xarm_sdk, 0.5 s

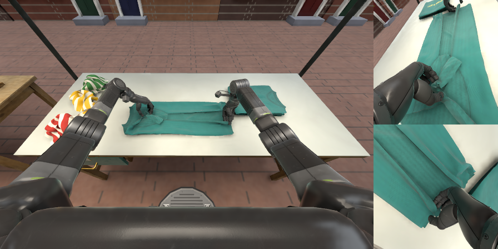R 518 -247 832, -66 -9 -74, 74 11 -67, 30, tips 15 24 124, 21 69 125, 4 69 126, -13 70 122, -28 72 109. L 579 253 838, -23 -2 -97, -51 85 10, 36, tips 15 -21 124, 21 -72 125, 4 -72 125, -13 -73 121, -28 -74 109. Base. Head 0 54. Camera 71 0 1434, 58 0 -81, 0 -100 0
right.set_servo_cartesian([517.7, -247.1, 831.9, -138.1, 0.0, 98.1])
right.set_gripper_position(267)
right.move_thumb(15.3, 24.0, 124.4)
right.move_index(21.0, 69.3, 125.3)
right.move_middle(4.2, 69.2, 125.8)
right.move_ring(-12.7, 69.5, 121.8)
right.move_little(-27.7, 72.0, 109.4)
left.set_servo_cartesian([578.9, 252.6, 838.1, 174.0, -12.1, -147.9])
left.set_gripper_position(316)
left.move_thumb(15.3, -21.3, 124.4)
left.move_index(20.7, -71.9, 124.8)
left.move_middle(3.7, -72.1, 125.5)
left.move_ring(-12.7, -72.7, 121.3)
left.move_little(-27.7, -74.5, 109.3)
base.move(0.0, 0.0, 0.0)
head.move(0.1, 54.0)

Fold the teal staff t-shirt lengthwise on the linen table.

right.set_servo_cartesian([539.5, -247.0, 872.6, -147.6, -0.1, 98.2])
right.move_thumb(15.2, 24.1, 124.4)
right.move_index(21.0, 69.1, 125.2)
right.move_middle(4.1, 69.2, 124.8)
right.move_ring(-12.6, 69.6, 121.7)
right.move_little(-27.7, 72.2, 109.4)
left.set_servo_cartesian([573.5, 260.4, 891.5, 178.7, -2.9, -147.9])
left.set_gripper_position(314)
left.move_thumb(15.3, -21.3, 124.1)
left.move_index(20.6, -71.8, 124.8)
left.move_middle(4.4, -72.2, 124.7)
left.move_ring(-12.6, -72.7, 121.3)
left.move_little(-27.2, -74.8, 109.6)
base.move(-0.1, 0.0, 0.0)
head.move(0.0, 53.9)
